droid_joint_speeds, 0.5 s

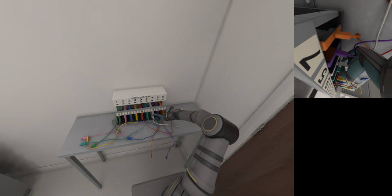R joints 58 45 43 101 38 41 80, 560 -18 918, 65 76 0, -13 11 -99, 0, tips 8 29 90, 16 47 92, 6 37 54. Torso joints 516. Base. Camera 25 140 1504, 79 -17 -59, -21 -98 0

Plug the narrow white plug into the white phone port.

[-0.05, 0.03, -0.05, -0.09, -0.07, 0.12, 0.05, 1.00, 0.000, 0.000, 0.000, 0.001, 0.000, 0.002, 0.000, 0.000, -0.002, 0.000, 0.000, 0.000, 0.000]
